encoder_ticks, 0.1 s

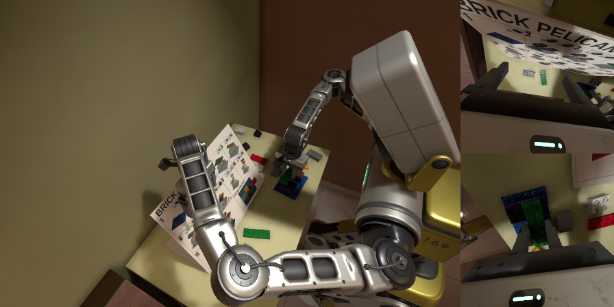R joints 92 39 -102 124 -95 79 0, 341 -113 58, 1 1 -100, 100 -9 1, 31. L joints 111 39 -97 81 -75 99 -138, 503 220 240, 0 0 -100, 0 -100 0, 110. Torso joints 300. Base. Camera 194 496 851, 38 -56 -73, -87 -49 -8
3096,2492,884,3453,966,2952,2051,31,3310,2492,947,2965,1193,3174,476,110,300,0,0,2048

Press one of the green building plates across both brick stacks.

3094,2490,882,3449,969,2954,2048,21,3309,2492,947,2965,1193,3174,476,110,300,0,0,2048
